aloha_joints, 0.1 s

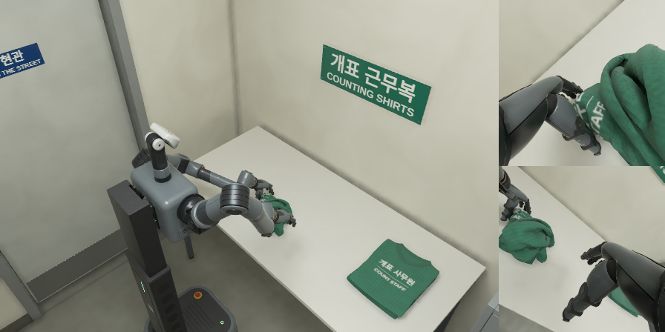R joints -3 144 -38 144 -10 -15 138, 402 -309 238, 0 0 -100, 100 0 0, 96, tips 17 -13 122, 29 106 123, 6 107 125, -18 107 121. L joints 43 28 -69 87 14 -67 77, 600 14 58, 0 1 -100, -100 -1 0, 96, tips 17 13 122, 29 -106 123, 6 -107 125, -18 -107 121. Torso joints 740. Base. Camera -460 -1176 1668, 48 59 -65, 75 -66 -4
[0.750, 0.483, -1.207, 1.520, 0.244, -1.170, 1.338, 1.00, 0.017, 0.013, 0.122, 0.029, -0.106, 0.123, 0.006, -0.107, 0.125, -0.018, -0.107, 0.121, -0.048, 2.516, -0.664, 2.511, -0.166, -0.262, 2.413, 1.00, 0.017, -0.013, 0.122, 0.029, 0.106, 0.123, 0.006, 0.107, 0.125, -0.018, 0.107, 0.121, 0.740, 0.000, 0.000, 0.000]

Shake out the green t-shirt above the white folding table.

[0.744, 0.475, -1.212, 1.503, 0.236, -1.155, 1.342, 1.00, 0.017, 0.013, 0.122, 0.029, -0.106, 0.123, 0.006, -0.107, 0.125, -0.018, -0.107, 0.121, -0.048, 2.516, -0.664, 2.511, -0.166, -0.261, 2.413, 1.00, 0.017, -0.013, 0.122, 0.029, 0.106, 0.124, 0.006, 0.107, 0.125, -0.018, 0.107, 0.121, 0.740, 0.000, 0.000, 0.000]
